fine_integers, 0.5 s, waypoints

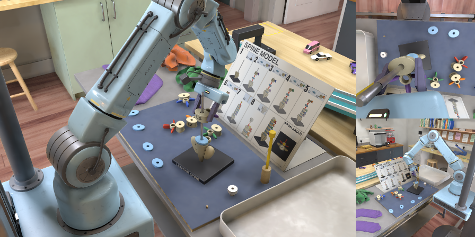R 462 146 220, -50 -13 -86, -26 96 1, 50. Base. Camera -49 -666 871, 39 72 -58, 87 -49 -2
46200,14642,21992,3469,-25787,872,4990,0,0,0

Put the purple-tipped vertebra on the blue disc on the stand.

46228,14596,13961,3469,-25836,888,4077,1,-16,0
